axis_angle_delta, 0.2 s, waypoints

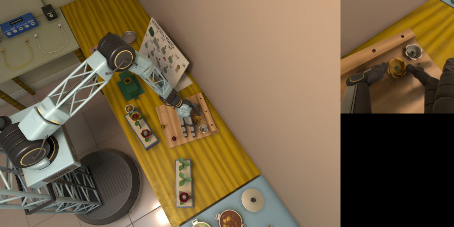R 823 -78 36, 42 -49 -76, -72 -69 4, 46, tips 0 -36 176, 30 122 159, 0 34 178, -30 125 157. Base. Camera 468 -498 1401, 16 36 -92, 87 -49 -4

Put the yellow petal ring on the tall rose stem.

position: 0.0 0.0 0.1; gripper: 3.1; thumb: 0.0 0.3 -0.1; index: 0.0 0.0 -0.1; middle: 0.0 -0.7 -0.2; ring: 0.0 -0.2 0.2
base: 0.0 0.0 0.0
